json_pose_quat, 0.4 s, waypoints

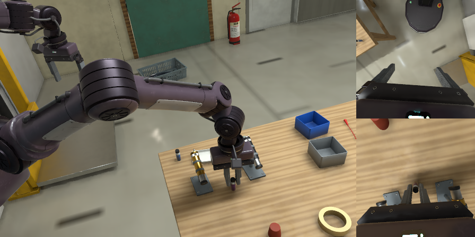R 318 -655 37, -4 -1 -100, -43 91 1, 18. L 436 -81 288, 0 0 -100, 0 100 0, 110. Camera -242 -786 677, 74 36 -57, 34 -93 -15
{"right": {"position": [0.318, -0.655, 0.037], "rotation": [0.018, 0.218, -0.976, 0.001], "gripper": 0.018}, "left": {"position": [0.436, -0.081, 0.288], "rotation": [0.001, 0.000, -1.000, -0.001], "gripper": 0.110}}

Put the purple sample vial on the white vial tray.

{"right": {"rotation": [0.020, 0.218, -0.976, 0.002], "gripper": 0.012}}
